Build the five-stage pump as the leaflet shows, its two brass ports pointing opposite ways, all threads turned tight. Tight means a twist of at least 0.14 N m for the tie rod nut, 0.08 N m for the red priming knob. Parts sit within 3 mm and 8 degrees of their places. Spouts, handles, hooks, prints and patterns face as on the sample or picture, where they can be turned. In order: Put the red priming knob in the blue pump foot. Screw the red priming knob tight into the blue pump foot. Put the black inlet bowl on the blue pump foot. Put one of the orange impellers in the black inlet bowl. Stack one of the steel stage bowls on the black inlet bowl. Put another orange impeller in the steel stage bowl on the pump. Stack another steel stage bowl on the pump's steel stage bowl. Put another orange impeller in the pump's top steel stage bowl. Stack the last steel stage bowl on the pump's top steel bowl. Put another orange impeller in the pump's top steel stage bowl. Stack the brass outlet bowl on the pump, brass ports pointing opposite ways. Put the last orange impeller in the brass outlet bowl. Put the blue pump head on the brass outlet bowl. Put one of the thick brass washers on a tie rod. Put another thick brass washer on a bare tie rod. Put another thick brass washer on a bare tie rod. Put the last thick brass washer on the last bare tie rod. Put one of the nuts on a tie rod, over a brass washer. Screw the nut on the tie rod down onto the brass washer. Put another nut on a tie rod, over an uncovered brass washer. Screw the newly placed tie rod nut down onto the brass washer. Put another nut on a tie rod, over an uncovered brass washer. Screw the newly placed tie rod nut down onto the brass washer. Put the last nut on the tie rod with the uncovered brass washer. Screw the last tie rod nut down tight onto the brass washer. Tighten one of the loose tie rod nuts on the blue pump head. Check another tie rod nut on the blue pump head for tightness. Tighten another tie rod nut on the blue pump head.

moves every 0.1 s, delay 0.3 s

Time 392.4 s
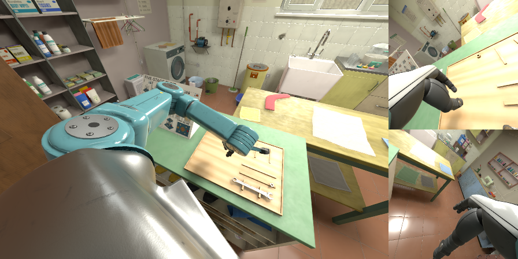C545 R631581192500600499592500539096t515488623i521606624m504606625e573541120 L536621337500600500502500400010t515471624i515435626m506457574e474563352 E553545

L549509474500503499500e544507473
L549509473500503499500e542507469
L549510473500503499500e540506466
L547512475500503499500e536505464
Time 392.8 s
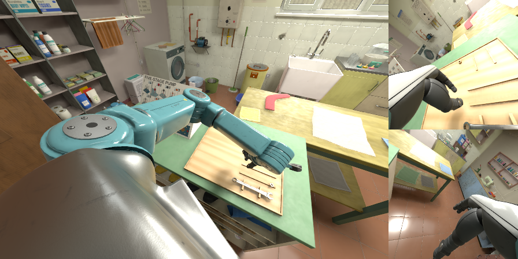C545 R631582193500600499592500539096t515488623i521606624m504606625e573541120 L558626326500600500498500400010t515471624i515435626m506457574e497565344 E553545

L542515478
L528519485500502499500
L513520493
L503514499
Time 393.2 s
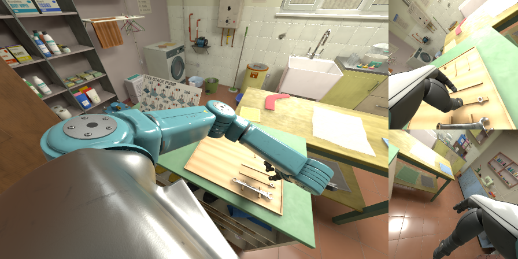C545 R631581193500600499592500539096t515488623i521606624m504606625e573541120 L578630315499600500494500400010t515471624i515435626m506457574e514567329 E553545

L501505500
L500501500500500500500
hold
hold
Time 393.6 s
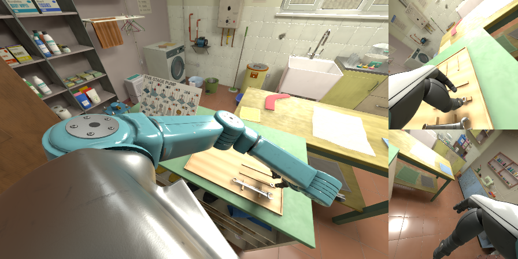C545 R631581193500600500592500539096t515488623i521606624m504606625e573541119 L583637312500600500492500400010t515471624i515435626m506457574e519571321 E553545

hold
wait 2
L500510500
L500520500500501500500
L499522499
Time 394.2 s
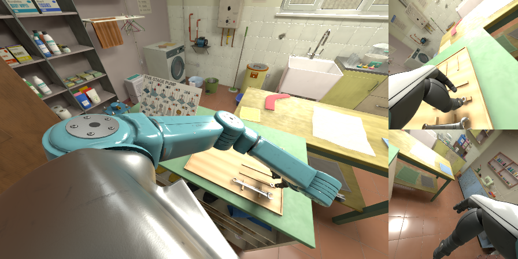C545 R631581192500600500592500539096t515488623i521606624m504606625e573541120 L583637312500600500493500400010t515471624i515435626m506457574e519571321 E553545

L500517500
L500510500
L500504500
hold
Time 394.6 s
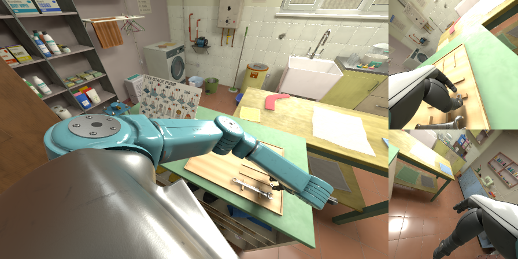C545 R631581192500600500592500539096t515488623i521606624m504606625e573541120 L583644312500600500492500400010t515471624i515435626m506457574e519574319 E553545

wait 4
Lt500495500i500506500
hold
Lt500495500i501506500
Lt500495500i501506500
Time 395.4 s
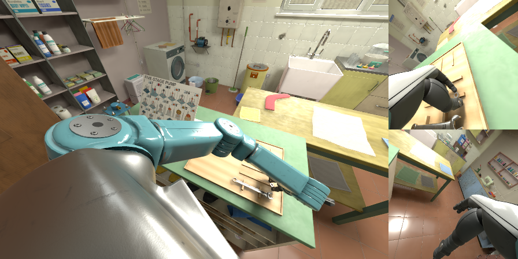C545 R631581193500600500592500539096t515488623i521606624m504606625e573541120 L583646312500600500492500400010t515471624i515435626m506457574e519575318 E553545

Lt500499500i500502500
Lt500496498i500506498m500500499
Lt501492497i502509496m500500497
Lt501489496i502511496
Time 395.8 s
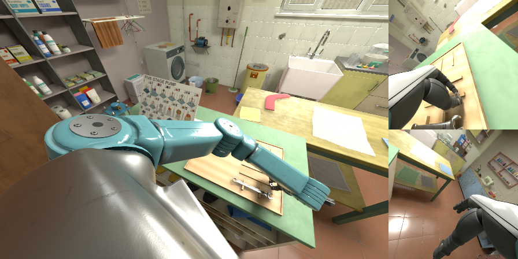C545 R631581193500600500592500539096t515488623i521606624m504606625e573541120 L583646312500600500492500400003t515466625i516441626m506457574e519575318 E553545

Lm500500497
Lt501489497m500500497
Lt501490497m500500497
Lm500500497
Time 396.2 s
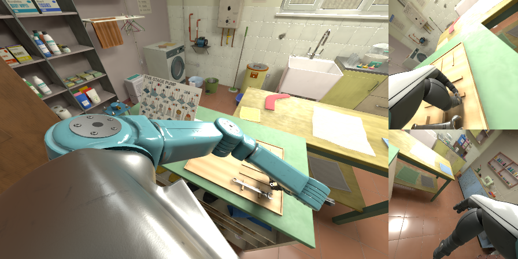C545 R631581192500600500592500539096t515488623i521606624m504606625e573541120 L583646312500600500492500400001t515466624i516443625m506456572e519575318 E553545

hold
L500494500m500500497
L500483500e502489506
L494472503500499500500
L482465509500497500500m500500497
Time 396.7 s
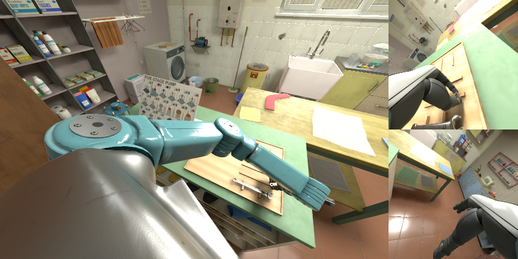C545 R631581193500600500592500539096t515488623i521606624m504606625e573541120 L583646312500600500492500400001t515465624i516442625m506456568e519575318 E553545

L469470517500494500500
L458482523500492500500
L452492525500492501500m500499498e467496534
L450495525500492501500e467490532
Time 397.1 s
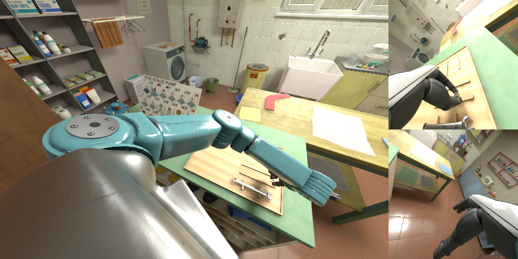C545 R631582193500600500592500539096t515488623i521606624m504606625e573541120 L580635313500600500493500400001t515465624i516442625m506456566e517570324 E553545

L450495525500491501500e466486530
L449495525500490501500e462489527
L449494525500491501500e458493524
L449494525500491501500e456494521
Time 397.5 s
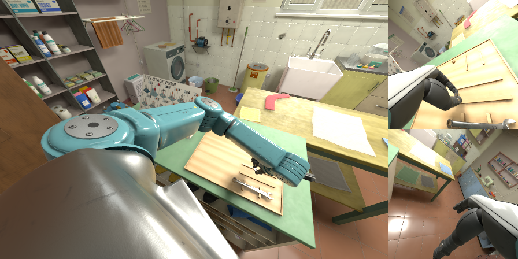C545 R631581192500600500592500539096t515488623i521606624m504606625e573541119 L561630323501600500504500400001t515465624i516442625m506455563e504567338 E553545

L450494525500491501500e455493518
L450494524500491501500e452491516
L450493523500491500500e450490512
L449493523500491500500e449488508
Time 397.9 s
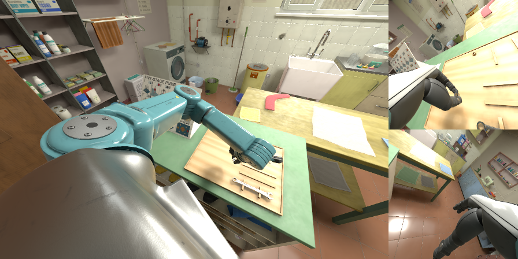C545 R631582193500600500592500539096t515488623i521606624m504606625e573541120 L540627333500600500518500402001t515465624i516442625m506455563e486564349 E553545

L449493523500491501500
L450492523500491501500
L450492522500492501500
L449492522500492500500
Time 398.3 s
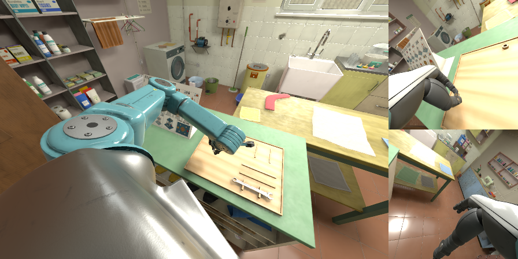C545 R631581193500600500592500539096t515488623i521606624m504606625e573541120 L518624343501600500530500405001t515465624i516442625m506455563e465559354 E553545

L449492522500491500500
L449491521500491501500
L449491521500491501500
L449491521500491500500
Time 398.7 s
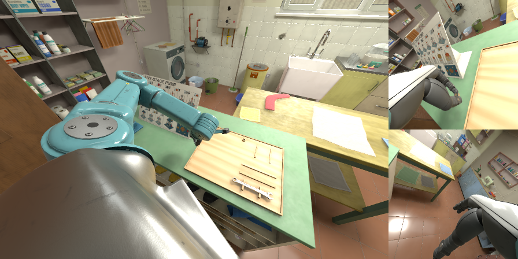C545 R631582193500600500592500539096t515488623i521606624m504606625e573541120 L496621353500600500542500409001t515465624i516442625m506455563e441553353 E553545

L449490521500491500500
L449490520500492500500
L449490520501492501500
L449489520501491501500e468487467
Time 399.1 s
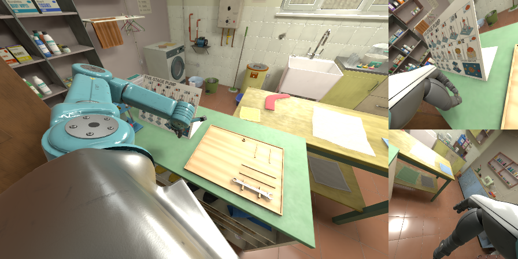C545 R631582193500600500592500539096t515488623i521606624m504606625e573541120 L475617362500600500554500416001t515465624i516442626m506455563e420545344 E553545

L449489520500491500500
L449489519500491500500
L448489519500491500500
L449488519500492500500
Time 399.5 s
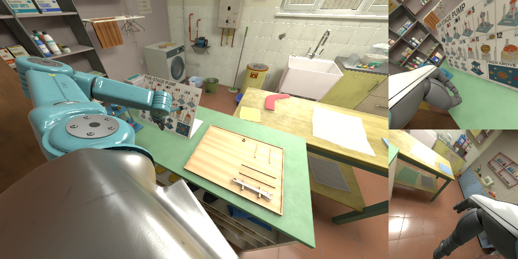C545 R631581193500600500592500539096t515488623i521606624m504606625e573541120 L453613371500600500564500423001t515465624i516442625m506455563e405537330 E553545

L449488518500492500500t502490497
L449488518501491501500e490496481
L448488518501491501500
L448488518500491500500
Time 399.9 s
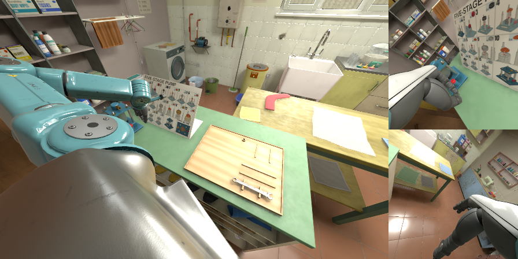C545 R631581192500600500592500539096t515488623i521606624m504606625e573541120 L431608379500600500573499432001t515465624i516442625m506455563e397533318 E553545

L449487517500492500500
L449487517501492500500
L454492515501492501500
L464500512500494501500
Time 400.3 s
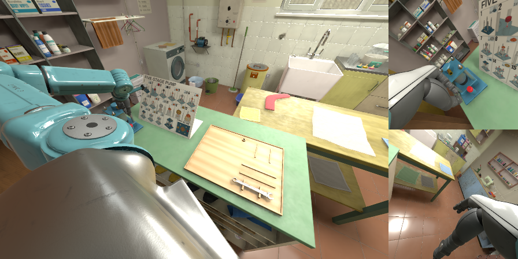C545 R631581193500600500592500539096t515488623i521606624m504606625e573541120 L409603386500600500581500442001t516465624i516442625m506455563e394531312 E553545

L478508508500496500500
L491512503
L499511500
L500506500
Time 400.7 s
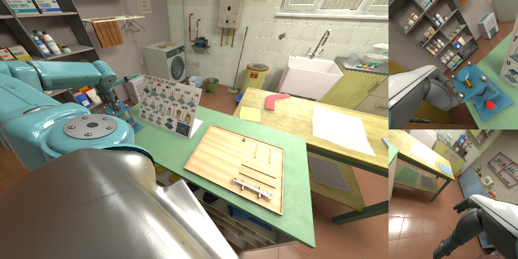C545 R631581193500600500592500539096t515488623i521606624m504606625e573541120 L390600393500600500587500451001t516465624i516442625m506455563e394531312 E553545

hold
L500500500
hold
hold
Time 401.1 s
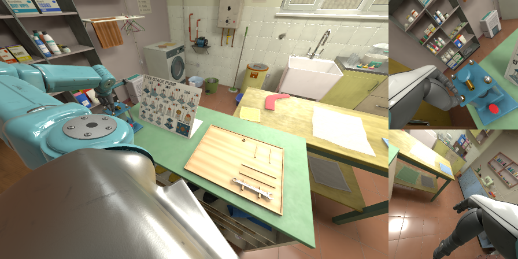C545 R631581192500600500592500539096t515488623i521606624m504606625e573541120 L388604393500600500588500452001t516465624i516442625m506455563e394532313 E553545

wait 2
L500503499e499504499
L500505499
L500505499
L500504500
hold
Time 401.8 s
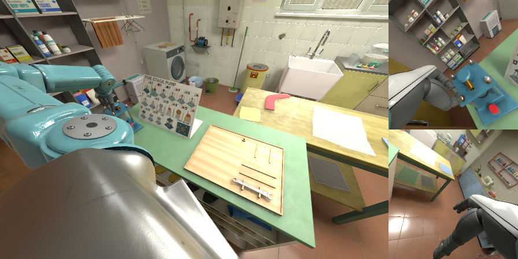C545 R631581193500600500592500539096t515488623i521606624m504606625e573541120 L387604393500600500588500452001t516465624i516442625m506455563e394532313 E553545

L500501500
hold
hold
hold
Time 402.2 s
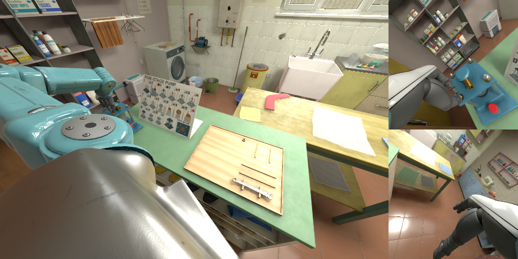C545 R631581192500600500592500539096t515488623i521606624m504606625e573541120 L387606393500600500588500452001t516465624i516442625m506455563e394533313 E553545

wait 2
L500502500
L500504500
L500505500
L500505500
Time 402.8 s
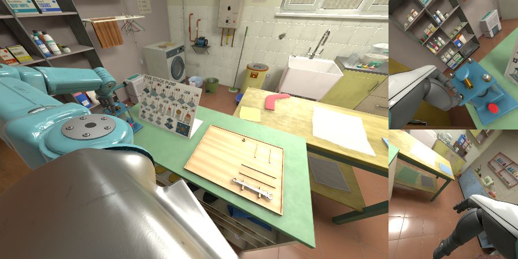C545 R631581192500600500592500539096t515488623i521606624m504606625e573541120 L387606393500600500588500452001t516465624i516442625m506455563e394533313 E553545

hold
hold
hold
L501500500
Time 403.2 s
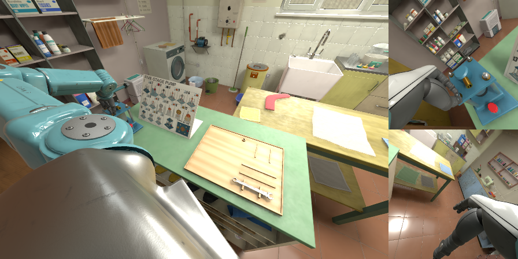C545 R631581192500600500592500539096t515488623i521606624m504606625e573541120 L387608393500600500588500452001t516465624i516442626m506455563e394534314 E553545

Lt500493498i501508497
Lt500498499i500503499
Lt500501500i500499500
Lt500501500i500499500
Lt500502500i500498500
Lt500503500i500498500
Lt500505500i499495500m500500502
Lt500503500
Lt500502500m500501507
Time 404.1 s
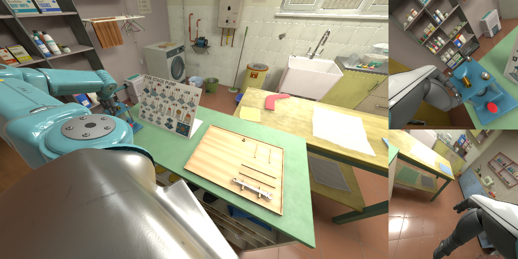C545 R631581192500600500592500539096t515488623i521606624m504606625e573541120 L388608393500600500588500452004t516467624i516440626m506455563e394534314 E553545

Lm500501504
Lm500501507
Lm500500505
Lm500500505
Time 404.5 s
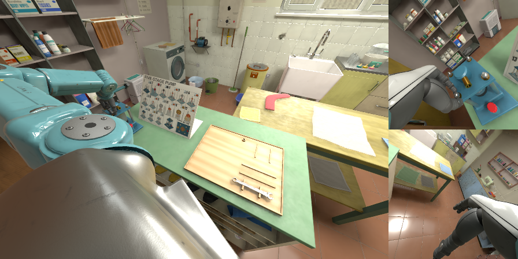C545 R631581192500600500592500539096t515488623i521606624m504606625e573541120 L388608393500600500588500452010t516470624i515435626m507455565e394534314 E553545

hold
Lm500500502
L500500499
L503500493
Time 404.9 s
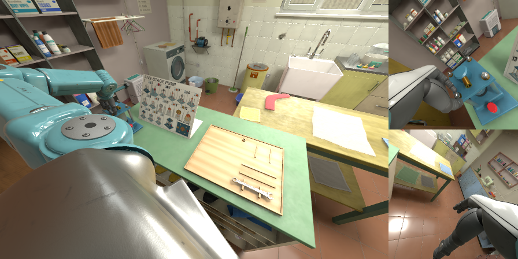C545 R631581192500600500592500539096t515488623i521606624m504606625e573541120 L388608393500600500588500452010t516471624i515434626m507456572e394534314 E553545

L507500490
L510500500
L510500513i501503499
L498501519
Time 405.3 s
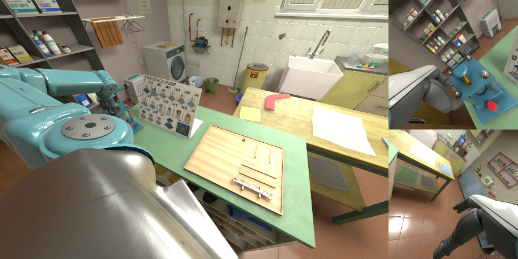C545 R631581192500600500592500539096t515488623i521606624m504606625e573541119 L388608391500600500588500452010t516471624i515434626m507457574e394533313 E553545

L484501514i501506498
L479500498i500502499
L487499485i499500500
L502499481t497499500
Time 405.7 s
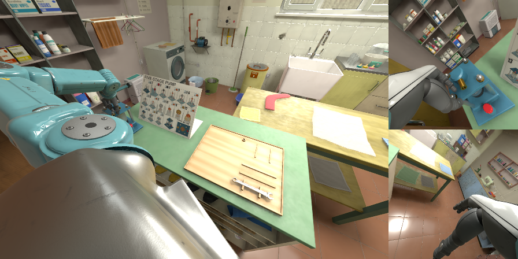C545 R631581192500600500592500539096t515488623i521606624m504606625e573541119 L388608396500600500588500452010t516471624i515435625m507456574e395534316 E553545

L515500485t495497500i500499501
L520501501
L514500515
L499500520
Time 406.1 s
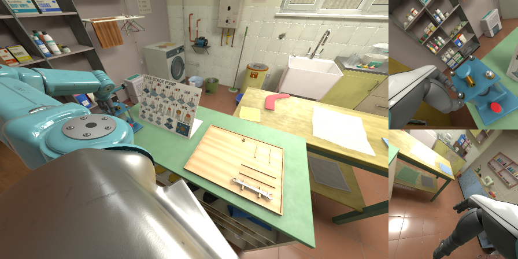C545 R631581193500600500592500539096t515488623i521606624m504606625e573541120 L386608391500600500588500452011t516472624i515435625m507456574e394533313 E553545

L484500514t501500500i501506499e502508506
L479500498i500502500e496503493
L487500485
L502500481t498499499
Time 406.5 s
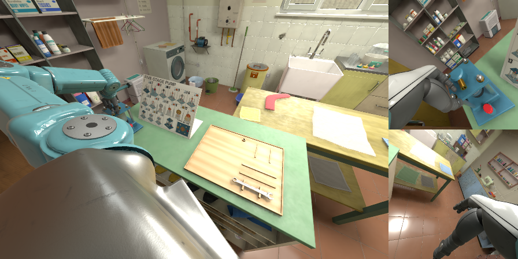C545 R631581192500600500592500539096t515488623i521606624m504606625e573541119 L388608396500600500588500452011t515471625i515434626m507456574e395533316 E553545

L515500485t495496499
L520500501
L514501515t500499500
L500501520i501503499
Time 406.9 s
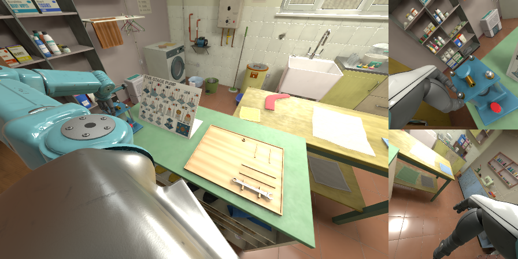C545 R631581193500600500592500539096t515488623i521606624m504606625e573541120 L387608391500600500588500452011t516472625i515436626m507456574e394533312 E553545

L485500514i501505498
L479499498
L486500485
L501500481i500499501
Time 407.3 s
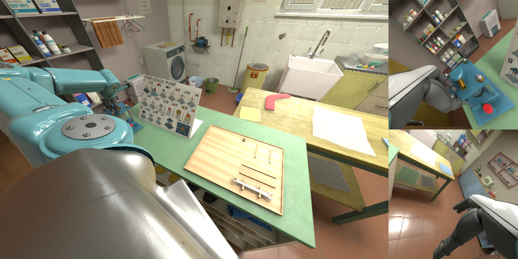C545 R631581192500600499592500539096t515488623i521606624m504606625e573541119 L389608396500600500588500452010t515471624i515435626m507456574e395534316 E553545

L514500485t495497499
L520500501
L514500514t499500500
L500501519i500503499
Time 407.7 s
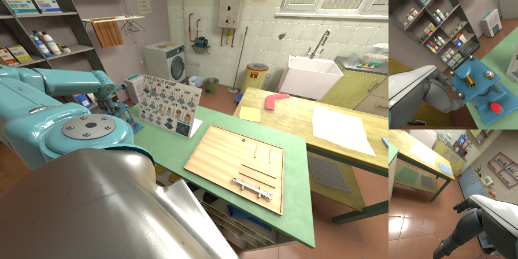C545 R631581193500600500592500539096t515488623i521606624m504606625e573541120 L386608391500600500588500452011t516472625i516436625m507456574e394533313 E553545

L485500514i500505498
L479500498i500502499e497502495
L486500485e492500484
L501500481i500499501
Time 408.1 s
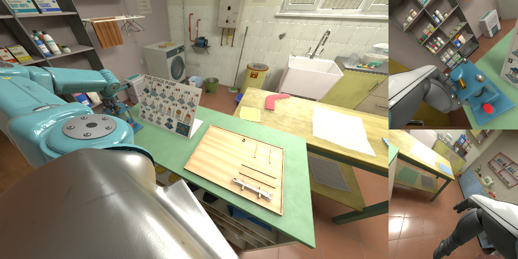C545 R631581192500600500592500539096t515488623i521606624m504606625e573541119 L389608396500600500588500452011t515471624i515435626m507456574e395533316 E553545

L515500486t497496499
L520500501
L514500515
L500500519
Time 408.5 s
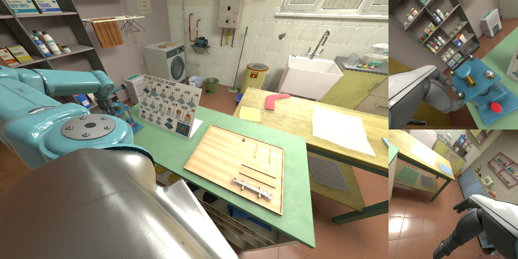C545 R631581193500600500592500539096t515488623i521606624m504606625e573541120 L386608391500600500588500452012t515473625i515435625m507456574e394533312 E553545

L485500514i500505498
L479500498i500502499
L486500485
L501500481
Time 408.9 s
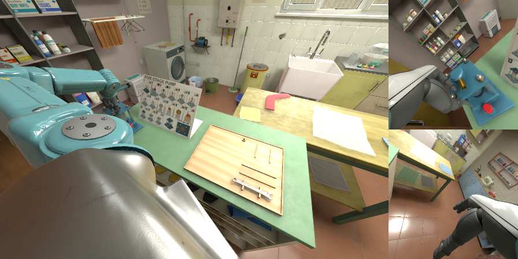C545 R631581192500600500592500539096t515488623i521606624m504606625e573541119 L389608395500600500588500452011t515471624i515434626m507456574e395534316 E553545

L515500486
L520500501
L514500514
L500500520
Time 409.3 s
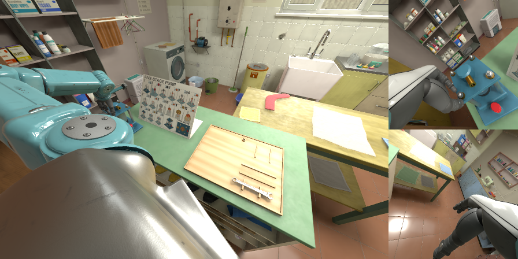C545 R631581193500600500592500539096t515488623i521606624m504606625e573541120 L386608391500600500588500452011t515472624i515436625m507456574e394533313 E553545

L484500514
L479500498
L484500486e492500484
L490500486e493500486
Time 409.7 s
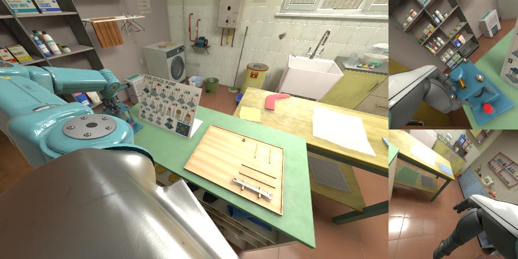C545 R631581192500600500592500539096t515488623i521606624m504606625e573541119 L389608396500600500588500452011t515471624i515435625m507456574e395533316 E553545

hold
Lt498494499
hold
hold
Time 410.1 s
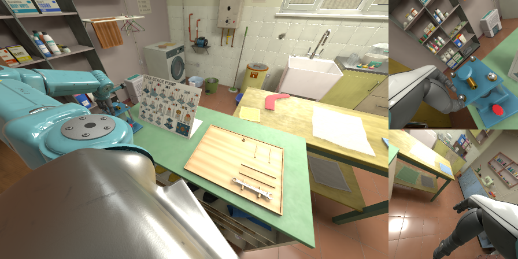C545 R631581193500600500592500539096t515488623i521606624m504606625e573541120 L383608392500600500588500452014t515475625i515435625m507456574e394534313 E553545

hold
L511500495t501498500
L522500492
L523500502t501500500
